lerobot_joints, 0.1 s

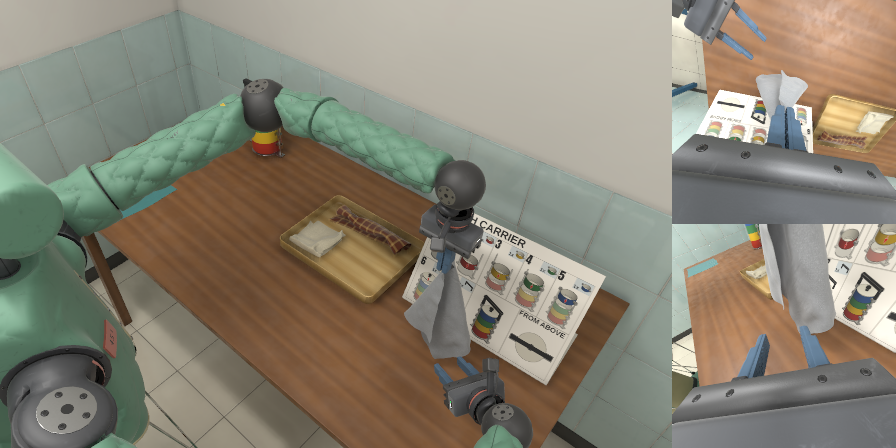R joints 70 66 -82 101 146 -47 -80, 772 -291 935, 13 91 -40, 99 -14 0, 44. L joints 105 8 -92 80 104 -92 -87, 799 -184 1138, 0 1 -100, -37 93 0, 2. Torso joints 639. Base. Camera 275 -745 1931, 33 66 -68, 89 -45 -1
{"right_j1.pos": 70.2, "right_j2.pos": 66.4, "right_j3.pos": -82.0, "right_j4.pos": 100.6, "right_j5.pos": 145.6, "right_j6.pos": -47.5, "right_j7.pos": -80.2, "right_grip.pos": 40, "left_j1.pos": 104.6, "left_j2.pos": 8.1, "left_j3.pos": -92.1, "left_j4.pos": 79.6, "left_j5.pos": 103.7, "left_j6.pos": -92.4, "left_j7.pos": -86.8, "left_grip.pos": 1, "t1.pos": 639.2, "forward.pos": 0.0, "left.pos": 0.0, "turn_left.pos": 0.0}

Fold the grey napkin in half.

{"right_j1.pos": 67.9, "right_j2.pos": 65.1, "right_j3.pos": -80.4, "right_j4.pos": 100.2, "right_j5.pos": 148.2, "right_j6.pos": -46.9, "right_j7.pos": -82.5, "right_grip.pos": 37, "left_j1.pos": 104.6, "left_j2.pos": 8.1, "left_j3.pos": -92.1, "left_j4.pos": 79.6, "left_j5.pos": 103.7, "left_j6.pos": -92.4, "left_j7.pos": -86.8, "left_grip.pos": 3, "t1.pos": 639.2, "forward.pos": 0.0, "left.pos": 0.0, "turn_left.pos": 0.0}
